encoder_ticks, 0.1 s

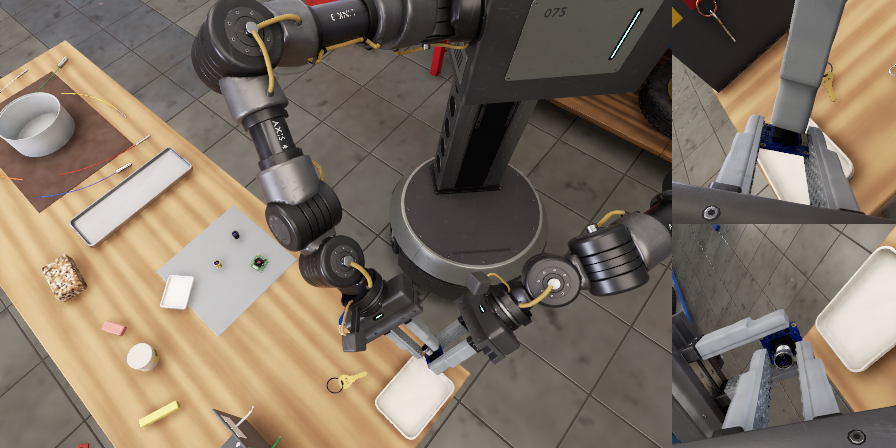R joints -55 128 24 101 2 19 -37, 607 -319 140, 44 63 -64, 24 -77 -59, 20. L joints 74 -14 -77 57 -32 -16 -149, 621 -300 121, 38 -78 -50, -81 -2 -59, 31. Torso joints 574. Camera 759 -419 819, -49 -4 -87, 4 100 -6
1424,3499,2324,3198,2068,2266,1622,20,2893,1885,1170,2693,1686,1865,350,31,574

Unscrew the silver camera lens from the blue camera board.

1405,3477,2377,3197,2018,2267,1934,20,2893,1885,1170,2693,1686,1866,350,21,574
